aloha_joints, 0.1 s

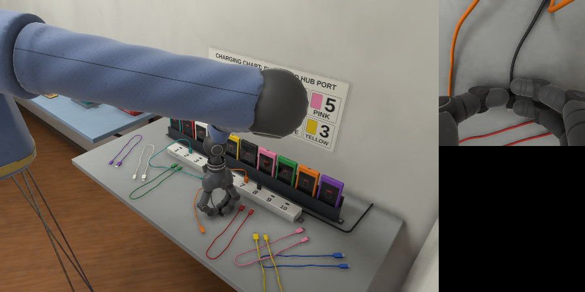R joints 79 50 -115 108 -66 -19 160, 608 -355 855, -3 -11 -99, 97 -23 0, 3, tips 0 -16 159, 15 7 161, -15 13 160. Torso joints 910. Base. Camera 39 -950 1661, 58 61 -54, 73 -69 1
[1.383, 0.872, -2.011, 1.880, -1.150, -0.330, 2.789, 0.02, 0.000, -0.016, 0.159, 0.015, 0.007, 0.161, -0.015, 0.013, 0.160, 0.910, 0.000, 0.000, 0.000]

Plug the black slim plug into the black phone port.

[1.385, 0.875, -2.010, 1.883, -1.153, -0.328, 2.790, 0.00, 0.000, -0.011, 0.157, 0.015, 0.004, 0.159, -0.015, 0.010, 0.159, 0.910, 0.000, 0.000, 0.000]
